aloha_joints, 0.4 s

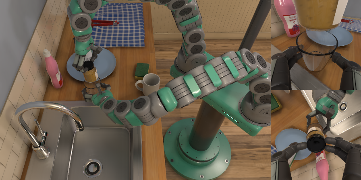R joints 37 8 -13 13 25 33 -41, 607 -363 1115, 3 1 -100, 94 35 3, 42, tips 0 -30 131, 12 29 131, -12 29 131. L joints -54 19 24 13 48 23 -21, 608 -359 962, -16 -91 -38, -98 18 0, 66, tips 0 43 145, 12 -41 146, -12 -41 146. Camera 932 310 1847, -41 -47 -78, -75 66 0
[-0.945, 0.324, 0.417, 0.234, 0.831, 0.394, -0.361, 0.53, 0.000, 0.043, 0.145, 0.012, -0.041, 0.146, -0.012, -0.041, 0.146, 0.642, 0.146, -0.224, 0.226, 0.431, 0.573, -0.716, 0.33, 0.000, -0.030, 0.131, 0.012, 0.029, 0.131, -0.012, 0.029, 0.131]

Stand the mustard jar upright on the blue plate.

[-0.945, 0.324, 0.417, 0.234, 0.831, 0.394, -0.360, 0.42, 0.000, 0.034, 0.144, 0.012, -0.034, 0.145, -0.012, -0.033, 0.145, 0.647, 0.142, -0.219, 0.231, 0.425, 0.571, -0.735, 0.21, 0.000, -0.009, 0.120, 0.012, 0.011, 0.124, -0.012, 0.011, 0.124]
